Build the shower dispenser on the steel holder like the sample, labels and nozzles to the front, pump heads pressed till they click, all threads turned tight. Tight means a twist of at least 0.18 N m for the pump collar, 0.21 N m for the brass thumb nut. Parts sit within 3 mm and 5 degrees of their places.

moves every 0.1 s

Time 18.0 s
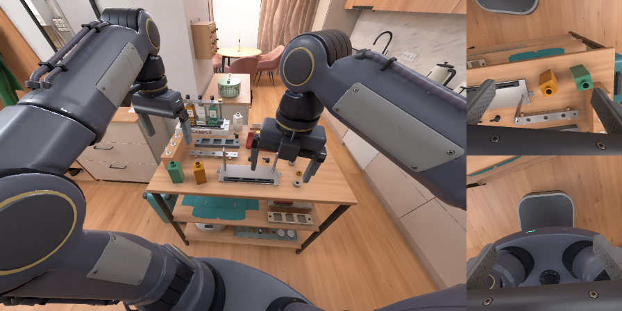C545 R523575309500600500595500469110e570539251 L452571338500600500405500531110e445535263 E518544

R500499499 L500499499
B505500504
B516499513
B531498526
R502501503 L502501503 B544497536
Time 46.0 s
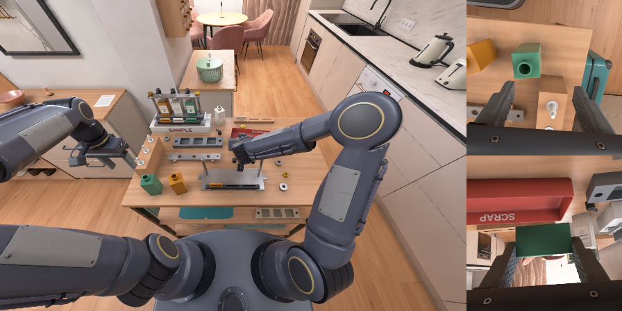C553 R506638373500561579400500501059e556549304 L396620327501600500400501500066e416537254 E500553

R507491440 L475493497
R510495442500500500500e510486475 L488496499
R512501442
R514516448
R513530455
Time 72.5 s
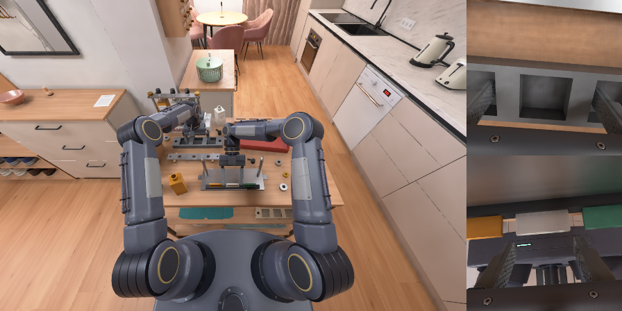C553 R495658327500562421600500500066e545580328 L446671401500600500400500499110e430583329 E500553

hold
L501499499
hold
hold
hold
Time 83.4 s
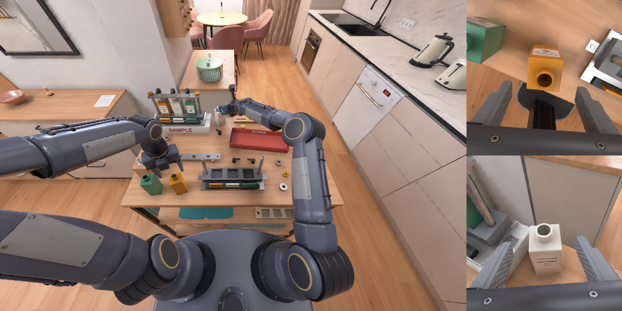C553 R482637437455553572585500553072e546580329 L436635329500600500593500536072e412539264 E500553

R490520514500501500500
R489520516
R488520516
R490518515
R493515512
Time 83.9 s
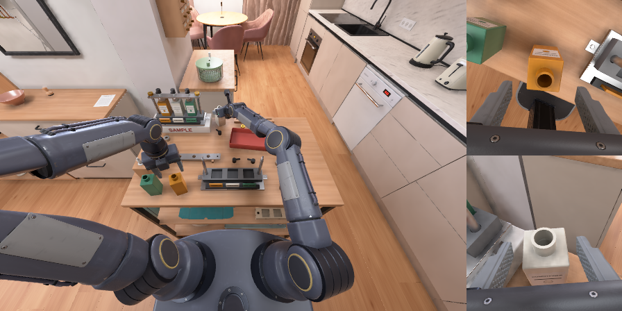C553 R476648446456553572585500552072e537598334 L436635329500600500593500536072e413539263 E500553

R496510508
R498505503
hold
hold
R501498498500500500473
hold
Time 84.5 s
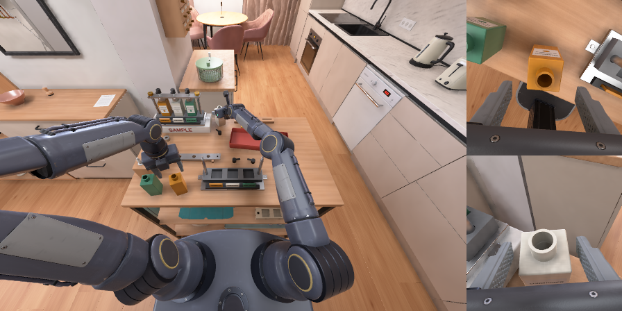C553 R475650448456553572585500552072e534604335 L436635329500600500593500536072e412539263 E500553

hold
hold
R501499499
hold
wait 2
R501500498500500500495
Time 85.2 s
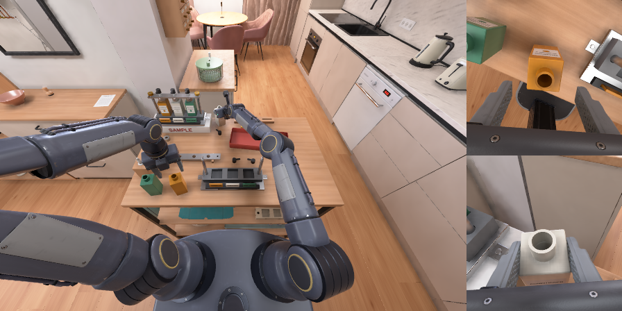C553 R475650448456553572585500552049e534604335 L436635329500600500593500536072e412539264 E500553

Re496499500
Re492497499
Re491497499
Re491497498
Re490498499
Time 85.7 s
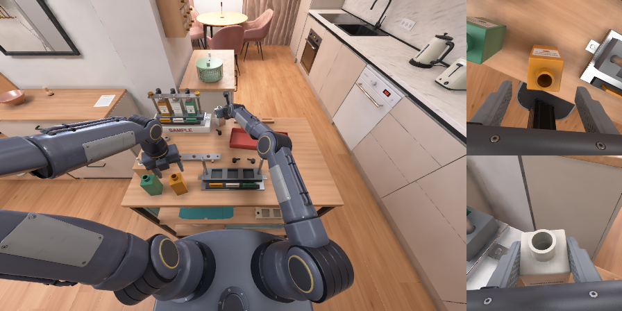C553 R475650448456553572585500552049e531602334 L436635329500600500593500536072e412539264 E500553

Re489498498
hold
Re489499497
hold
R500500499e488502496
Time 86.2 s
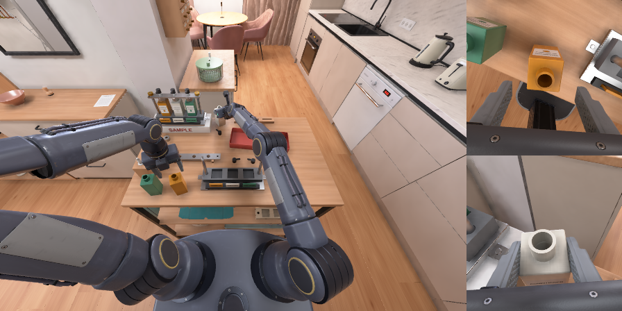C553 R475650448456553573585500552049e526600333 L436635329500600500593500536072e412539264 E500553

Re487503497
Re488503497
Re490503497
Re489504497
Re488505497
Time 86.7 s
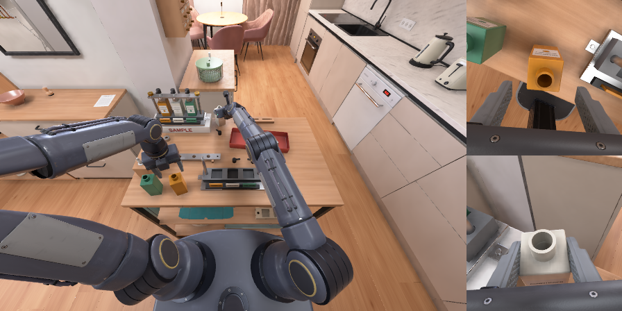C553 R475650448456553572585500552049e520601331 L436635329500600500593500536072e412539264 E500553

Re488506497
R501498497500501500500
R503491494500505500500e484488491
R504484490500511500500e477476484
R507478483500520499500e463469472
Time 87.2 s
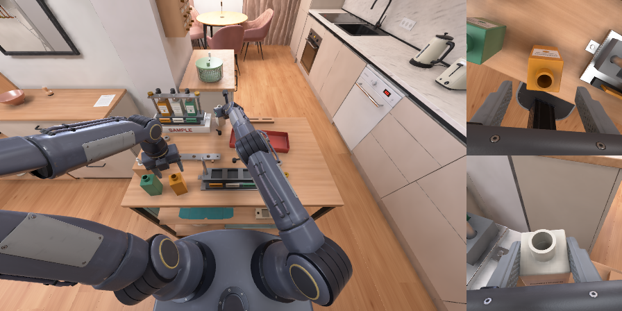C553 R476647445465553577591500542049e512596326 L436635329500600500593500536072e412539263 E500553

R511479475500527499500e446479460
R513474465501528500500e437488448
R515472455501526500500
R516470447502519501500
R514473443
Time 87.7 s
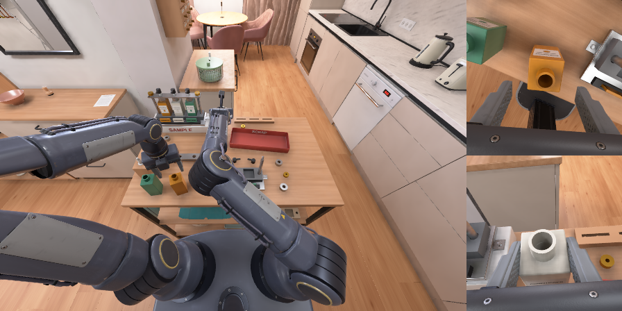C553 R483633422499552585600500501049e484585299 L436635329500600500593500536072e413539264 E500553

R513480442500502500500 L502499499500500500500
R512486441
R511490440
R511493439
R511497438
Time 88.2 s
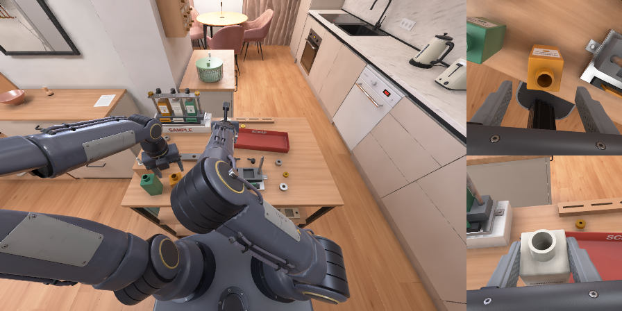C553 R489627390500553585600500500049e487560274 L436635329500600500593500536072e413539264 E500553

R511501437
R511506439
R510510441e521479467
R509513444e526479478
R509515451e526482488
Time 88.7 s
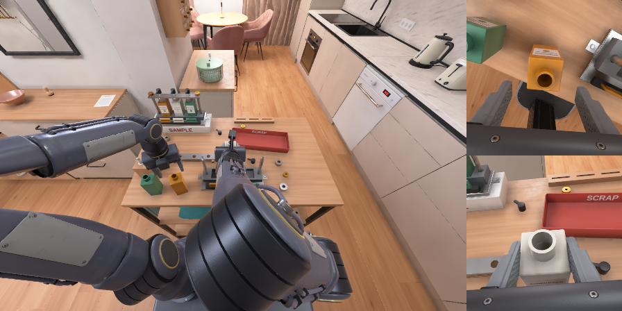C553 R494632359500553585600500500049e499546256 L436635330500600500593500536072e412540265 E500553

R507515462e517489494
R505514473e507496498
R502509484e502499499
hold
R500500498
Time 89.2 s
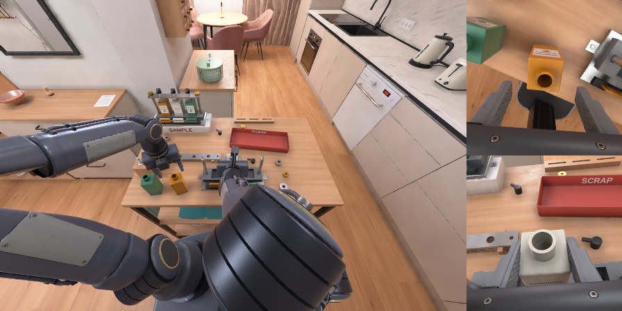C553 R496637349500553585600500500049e504543254 L436635330500600500593500536072e412540265 E500553

hold
hold
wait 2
Re506497506
R501499499e511494512
R502500499500500499500e511494512
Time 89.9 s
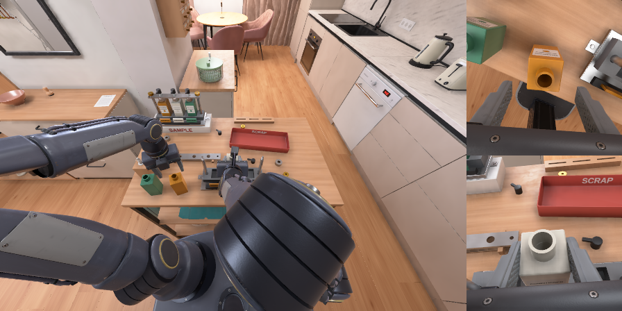C553 R496638350500553585600500500049e506542257 L436635330500600500593500536072e412540265 E500553

R501500498498500497500e506498503 L501500499
R499501497495500495500e499501495
R497502498494500495500
R497504501495500495500
R498505501
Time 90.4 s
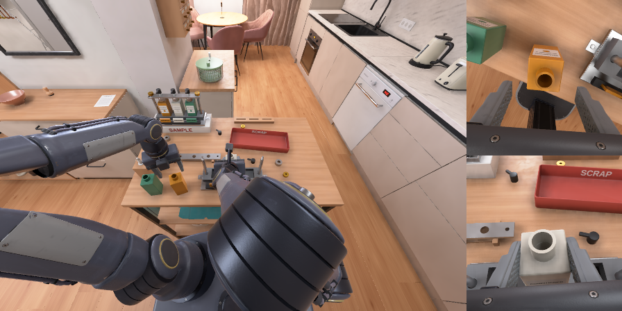C553 R495640350505560580600491500049e505543256 L436635330500600500593500536072e412540265 E500553

R500504500
R500501500
R499500501
R501500499502500502500
R504500497504500504500e499501500
